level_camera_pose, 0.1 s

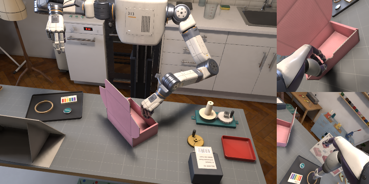R -345 546 1002, 1 100 -8, 14 -9 -99, 96, tips 15 -12 123, 24 105 124, 6 106 125, -10 40 66, -21 39 59. L 70 869 873, 0 100 0, 92 0 39, 0, tips 17 -41 122, 23 -55 123, 2 -50 123, -10 -41 57, -22 -42 51. Base. Camera 1802, 2 63 77, 100 -2 0
R414637500501600492514491401096t500500500i500500500m500500500r500500500l500500500 L517717468500600500592500539000t500500500i500500500m500500500r500500500l500500500 B500500500

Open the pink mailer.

Ri499500500r500500499 L517717472500600500584500555000t500480491i499509496m503510493
